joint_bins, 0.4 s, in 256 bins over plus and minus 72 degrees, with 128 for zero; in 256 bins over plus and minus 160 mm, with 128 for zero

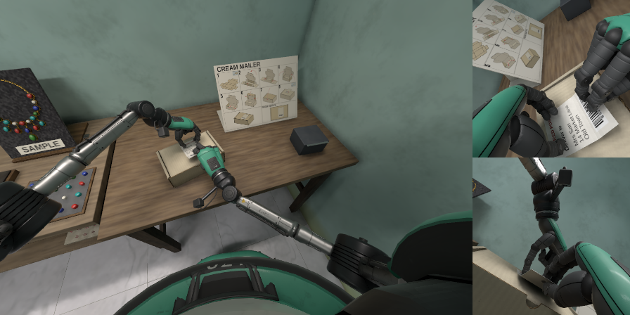R joints 14 15 -53 91 -94 -26 111, 500 87 97, 76 38 -53, 47 23 85, 0, tips 15 43 124, 24 53 125, 6 54 124, -10 43 56, -22 42 50. L joints 53 34 -53 76 75 -60 -34, 570 124 90, 0 0 -100, -51 86 0, 37, tips 15 -21 125, 24 -72 125, 6 -73 125, -10 -40 66, -21 -39 60. Torso joints 302. Base. Head -7 49. Camera 104 -10 570, 60 -8 -79, -12 -99 1

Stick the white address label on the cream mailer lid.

128 128 129 129 130 129 126 0 127 118 131 129 134 130 129 134 130 128 128 128 128 128 128 128 128 128 128 128 128 128 97 128 128 128 128 128 128 128 128 128 128 128 128 128 128 128 128 128 128 128 128 128
